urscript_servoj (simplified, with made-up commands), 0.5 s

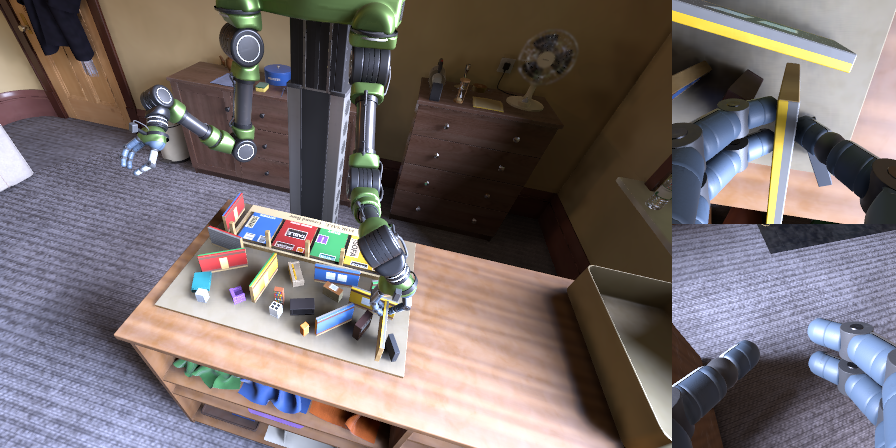R joints 40 2 137 48 -105 71, 490 -422 233, 69 -33 -64, -27 -94 20, 30, tips 0 -24 146, 12 23 147, -12 23 147. L joints 17 39 70 -36 -99 -111, 652 451 114, 0 -6 -100, -9 99 -6, 7, tips 0 13 145, 12 -11 146, -12 -11 147. Torso joints 570. Base. Camera 1139 396 825, -72 -15 -68, -28 96 8
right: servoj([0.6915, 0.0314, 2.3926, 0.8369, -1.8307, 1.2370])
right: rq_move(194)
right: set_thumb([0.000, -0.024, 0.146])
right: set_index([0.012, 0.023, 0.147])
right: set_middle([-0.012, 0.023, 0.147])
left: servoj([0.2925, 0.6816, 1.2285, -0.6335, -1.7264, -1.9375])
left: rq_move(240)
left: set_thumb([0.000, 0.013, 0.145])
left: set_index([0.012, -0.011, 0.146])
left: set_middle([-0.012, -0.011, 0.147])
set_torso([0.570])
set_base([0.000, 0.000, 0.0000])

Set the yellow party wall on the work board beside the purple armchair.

left: servoj([0.2789, 0.7132, 1.3405, -0.6446, -1.8361, -2.0236])
left: rq_move(255)
left: set_thumb([0.000, 0.004, 0.141])
left: set_index([0.012, -0.004, 0.143])
left: set_middle([-0.012, -0.004, 0.143])
set_base([0.000, 0.000, -0.0001])
